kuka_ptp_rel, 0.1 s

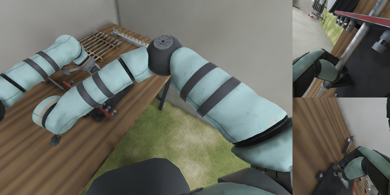R joints 106 6 -91 92 70 -87 97, 435 182 77, 26 -19 -95, 73 68 6, 0, tips 13 33 104, 17 46 105, 5 46 106. L joints 79 36 -61 66 138 -94 -73, 554 55 58, 22 -14 -97, 72 69 6, 0, tips 13 -41 101, 18 -45 105, 6 -42 103. Torso joints 202. Base. Camera 161 -19 509, 52 -18 -84, -25 -97 5

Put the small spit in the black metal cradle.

R: GRIP(1.7)
R: SET_middle({middle_x 0.4, middle_y 1.2, middle_z 0.1})
L: SET_thumb({thumb_x -0.3, thumb_y 1.2, thumb_z 0.1})
L: SET_index({index_x 0.5, index_y -1.1, index_z 0.1})
L: SET_middle({middle_x 0.0, middle_y -1.1, middle_z 0.0})
